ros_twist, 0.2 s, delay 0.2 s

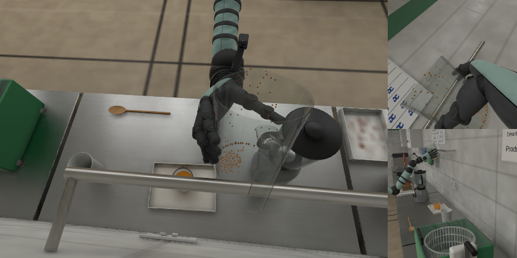R 765 11 590, 77 56 30, 51 -83 25, 96, tips 15 -12 123, 26 109 122, 5 106 125, -16 105 122, -40 103 102. Base. Camera 899 -46 880, -41 -7 -91, -8 100 -4

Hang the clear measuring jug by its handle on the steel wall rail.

twist: {linear: {x: 0.055, y: 0.002, z: -0.092}, angular: {x: 0.00, y: -0.23, z: 0.00}}
gripper: {position: 0.090}
thumb: {thumb_x: 0.000, thumb_y: 0.000, thumb_z: 0.000}
index: {index_x: 0.000, index_y: 0.000, index_z: 0.000}
middle: {middle_x: 0.000, middle_y: 0.000, middle_z: 0.000}
ring: {ring_x: 0.000, ring_y: 0.000, ring_z: 0.000}
little: {little_x: 0.000, little_y: 0.000, little_z: 0.000}
cmd_vel: {linear: {x: 0.000, y: 0.000}, angular: {z: 0.00}}
